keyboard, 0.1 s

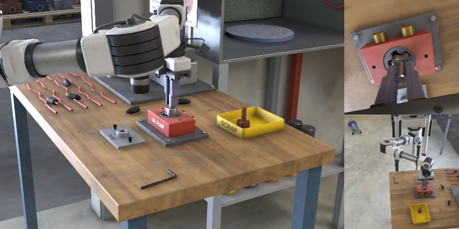R 3 439 1250, 0 100 1, 48 0 -88, 13. Base. Camera 528, 0 36 93, 100 -1 0

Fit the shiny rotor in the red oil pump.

> f2 x13
